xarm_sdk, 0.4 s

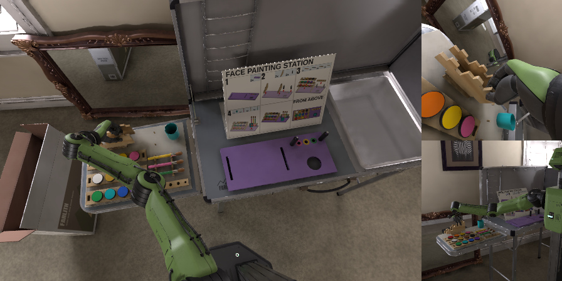R 327 -750 832, -47 3 -88, -4 -100 -1, 4, tips 15 38 124, 24 57 125, 7 57 126, -10 40 62. Base. Camera 23 -269 1691, -7 -40 -91, -98 22 -2
arm.set_servo_cartesian([327.1, -750.5, 831.7, -179.6, 27.8, -2.3])
arm.set_gripper_position(32)
arm.move_thumb(15.5, 38.3, 124.2)
arm.move_index(24.2, 57.1, 124.9)
arm.move_middle(6.7, 56.8, 125.7)
arm.move_ring(-10.2, 40.3, 61.5)
base.move(0.0, 0.0, 0.0)

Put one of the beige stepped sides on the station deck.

arm.set_servo_cartesian([327.2, -749.8, 872.5, -180.0, 27.4, -2.5])
arm.set_gripper_position(0)
arm.move_thumb(17.1, 59.7, 115.0)
arm.move_index(21.8, 47.8, 120.8)
arm.move_middle(5.7, 44.9, 120.5)
arm.move_ring(-10.2, 41.3, 57.9)
